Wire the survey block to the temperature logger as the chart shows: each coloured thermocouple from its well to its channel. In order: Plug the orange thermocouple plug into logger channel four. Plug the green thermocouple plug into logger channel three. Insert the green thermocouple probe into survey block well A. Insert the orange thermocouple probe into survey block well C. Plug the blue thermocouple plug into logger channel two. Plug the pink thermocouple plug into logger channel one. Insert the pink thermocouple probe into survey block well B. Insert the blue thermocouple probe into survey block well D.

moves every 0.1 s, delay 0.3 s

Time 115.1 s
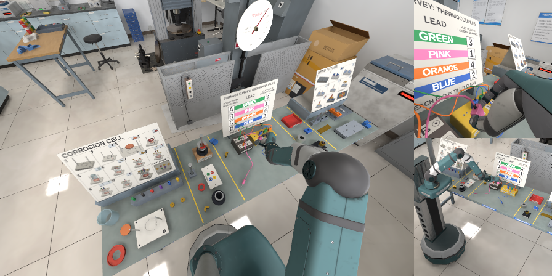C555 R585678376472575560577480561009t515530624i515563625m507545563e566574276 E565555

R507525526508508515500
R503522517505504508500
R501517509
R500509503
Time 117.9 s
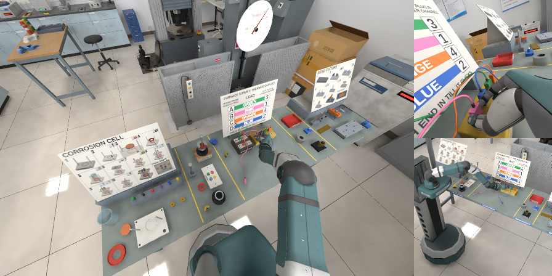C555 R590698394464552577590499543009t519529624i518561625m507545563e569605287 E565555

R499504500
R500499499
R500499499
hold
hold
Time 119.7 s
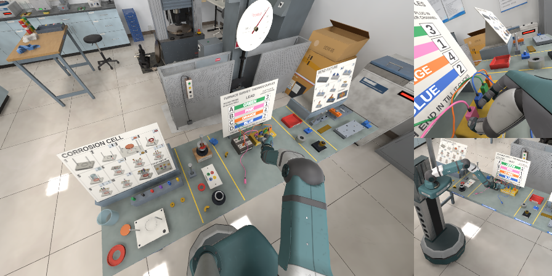C555 R592692387465553577591499542015t516525624i515566625m507545563e570594283 E565555

R510479477500503500500m499499503
R508483482500502500500
R505488487m500500502
R502494494500501500500m500501502
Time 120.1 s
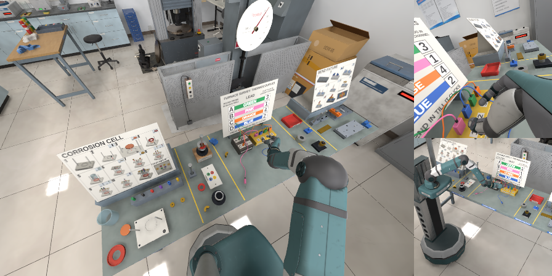C555 R597682376469553579593499537015t516525624i515568625m507542570e572581278 E565555

hold
hold
R500500500m500501501
Rm500501501
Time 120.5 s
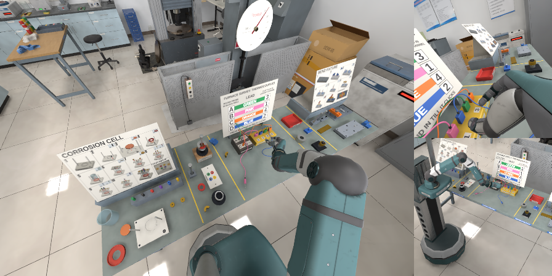C555 R599678371470553579593499536015t516525624i515568625m506542573e573577276 E565555

B502500500
B510500500
B522500500
B533500500
B542500500
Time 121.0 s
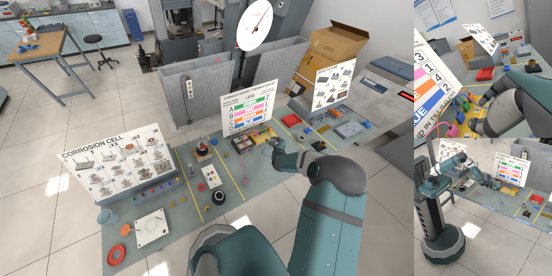C555 R599678372470553579593499536016t516525624i515568625m506543574e574577277 E565555

B551500500
B558500500
B563500500
B566500500
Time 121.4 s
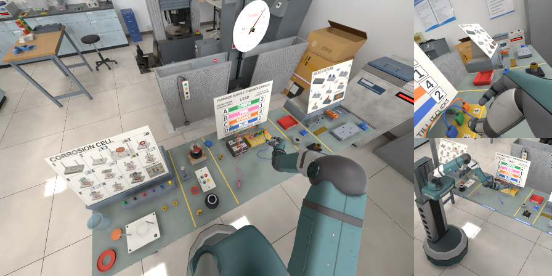C555 R599678371470553579593499536016t516525624i515568625m506543574e576577278 E565555

B566500500
B565500500
B562500500
B556500500
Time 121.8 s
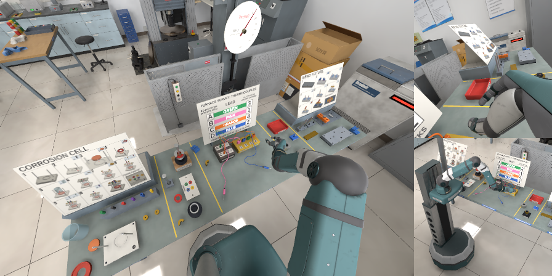C555 R599678371470553579593499536016t516525624i515568625m506543574e576577278 E565555

B549500500
B541500500
B531500500
B520500500
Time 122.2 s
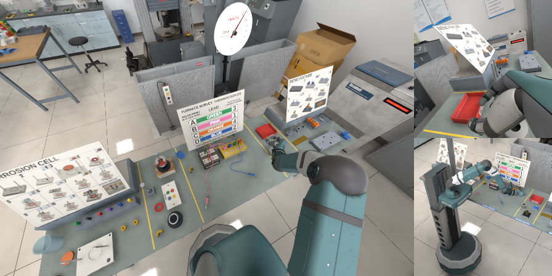C555 R599678371470553579593499536016t516525624i515568625m506543574e574577277 E565555

hold
hold
hold
hold
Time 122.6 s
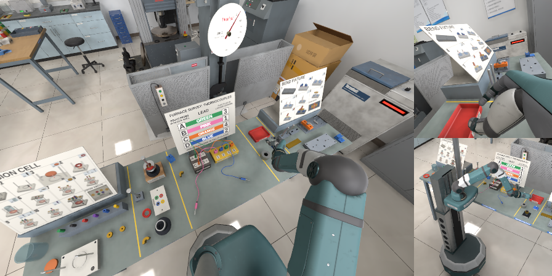C555 R599678371470553579593499536016t516525624i515568625m506543574e572577276 E565555

hold
Rt500499501i500502501
Rt499493502i499510502
Rt499480502i499523501
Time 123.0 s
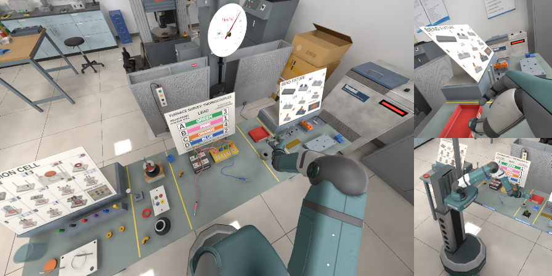C555 R599678371470553579593499536016t516525624i515568625m506543574e572577276 E565555

R500500500t500470500i500528499
Rt501471497i501526496
Ri501515497
Rt500492498
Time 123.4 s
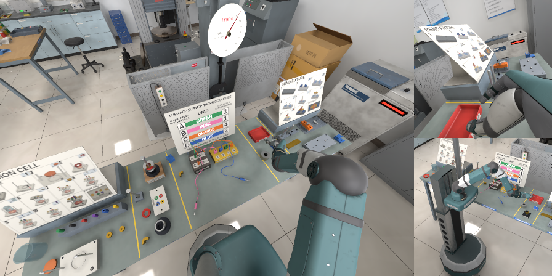C555 R599678371470553579593499536037t515512626i514585627m506543574e572577276 E565555

hold
hold
R492500493497500503500t500511501i500490501
R483501486493500507500i500489501
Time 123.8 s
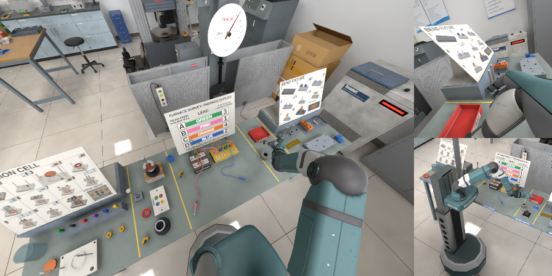C555 R599678371470553579593499536072t515488623i515606624m506543574e572577276 E565555

R473503479488500510500t500513500i500487500
R466503473485500513500t500510495i500487489
R459504468482501515500t500512489i500486484
R454505464479501515500t501512484i501489485
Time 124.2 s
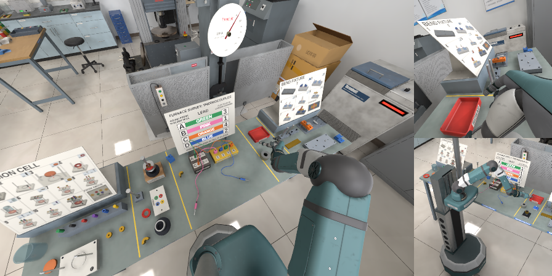C555 R592679366465557574593511535054t515500624i515593625m506543574e570572274 E565555

R451505463477502515500t501510487i501490492
R450505462476502514500t501512492i501490497
R450505463475502512500t500510497i500494499
R449505463475501510500t500504499i501495500
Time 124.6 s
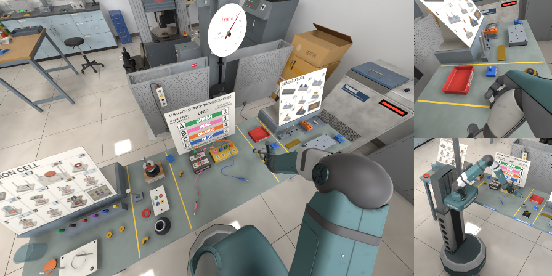C555 R573681351453567557588540525029t517515609i516576608m506543574e561560268 E565555

R449505463474501508500
R449505463474501506500t500499500
R449505463474501504500t500501500i500499500
R448505463473500501500t501503500
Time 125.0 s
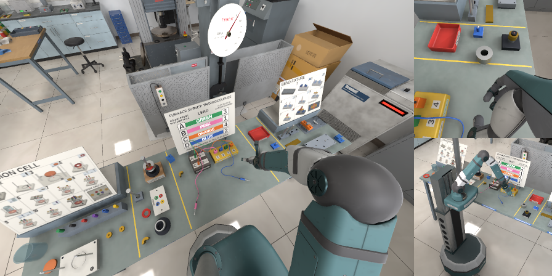C555 R552684334443575533581559504018t517523606i517568608m506543574e552554264 E565555

R449505464473499499500t500500499
R450506464474497496500t500502499i500497499m500500499
R450506464474496494500t500502500i500499500m500500501
R451506464475495491500i500498499m500500499
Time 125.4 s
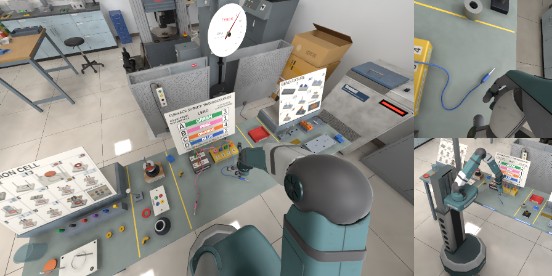C555 R530686317441581504579558480016t517525606i517567608m506543574e541555265 E565555

R451506464476494489500i500501501m500500501
R451506464477493486500
R451507465479492484500
R453508467481491483500
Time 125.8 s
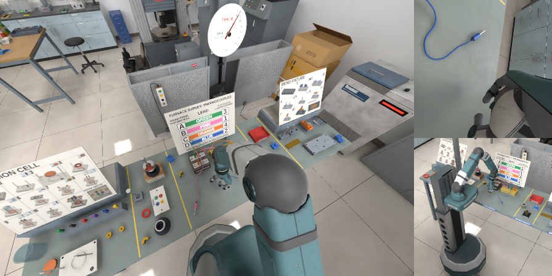C555 R508689299453583470587538467013t517526606i517566607m506543574e524563269 E565555

R461513472485491485500
R472517479489493488500
R486519489494496493500
R497518497
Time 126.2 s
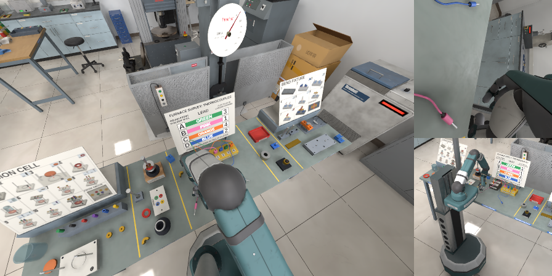C555 R488693284478580444596507472013t517527606i517567608m506543575e503579270 E565555

R502511501
R502504501
hold
hold
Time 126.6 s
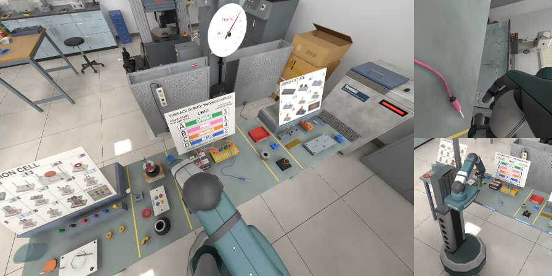C555 R485699281485578439597499475013t517527606i517567608m506543575e498589270 E565555

R499509501501500500500
R498518502502501500500
R498523502
R499523501
R500519500501500500500
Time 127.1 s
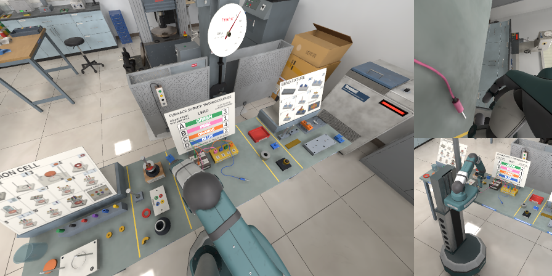C555 R484702281485578440597500475013t517527606i517567608m506543575e497592271 E565555

R500513500
R500507500
hold
hold
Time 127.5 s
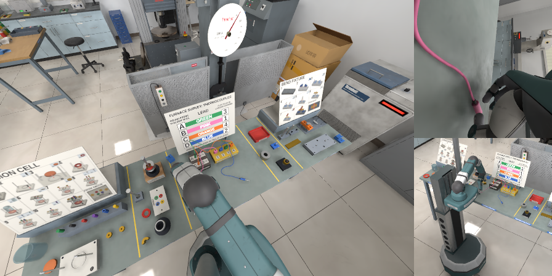C555 R484711282484579441597500474013t517527606i517567608m506543575e496598272 E565555

hold
Rt500505500i500495500
hold
Ri501495500
Ri501494500
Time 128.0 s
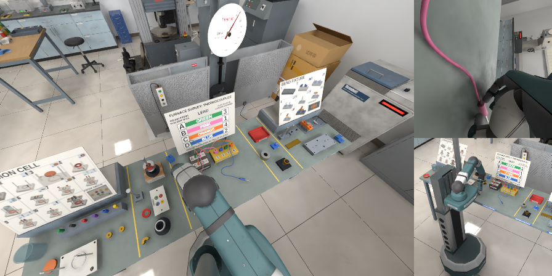C555 R484712282484579441597500474013t517527606i517567608m506543575e496599272 E565555

Rt501502500
Ri500494500
Rt500503500i500494500
Rt500500499i500498498m500500499
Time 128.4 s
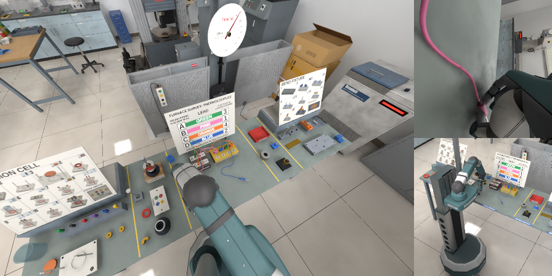C555 R484712282484579441597500474005t517532606i518559608m506543575e496599272 E565555

Rt500503498i501496497m500500497
Rt501507496i502494495
Rm500500497
Rt500508497i501491496m500500497
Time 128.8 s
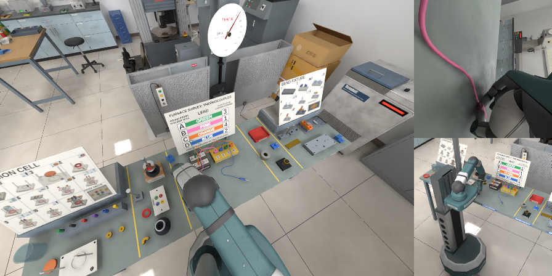C555 R484712282484579441597500474003t518532606i518557608m506543574e496599272 E565555

Rt500507497i501491495m500500497
Rm500500497
Rm500500497
R500496500
